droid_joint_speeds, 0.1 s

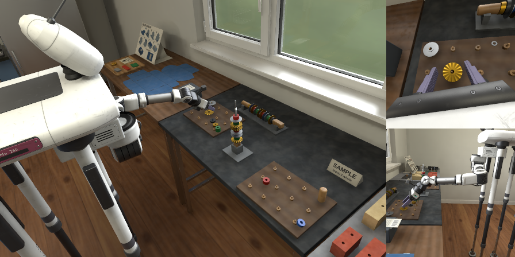R joints -88 87 99 98 123 44 -42, 792 374 60, 67 21 -71, 30 -95 0, 64. Torso joints 690. Base. Camera 167 -838 902, 31 75 -58, 88 -47 -13

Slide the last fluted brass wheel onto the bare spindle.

[0.02, -0.15, 0.09, -0.07, 0.17, -0.08, -0.03, 0.42, 0.000, 0.000, 0.000, 0.00]
